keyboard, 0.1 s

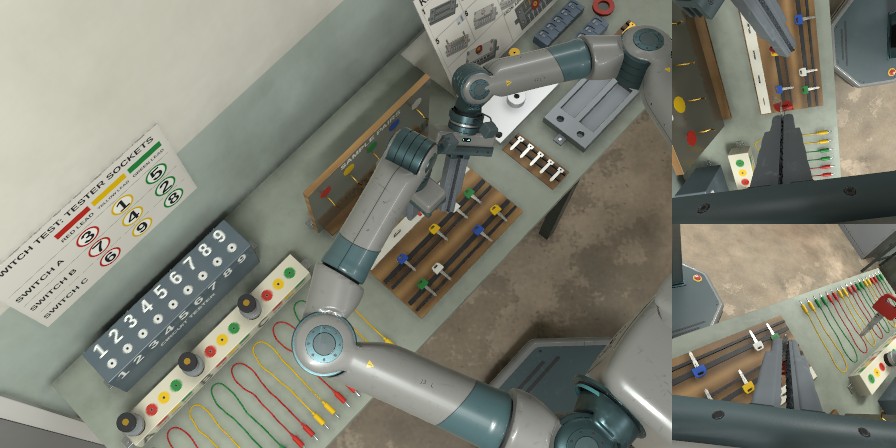R 99 1603 626, -20 68 -71, -93 -36 -8, 6. L 22 1489 569, 0 100 -1, 71 0 -71, 1. Base. Camera 1813, -8 94 34, 100 8 0

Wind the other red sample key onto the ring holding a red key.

R> r18 w2 k5 e4 x6 L> d1 x1
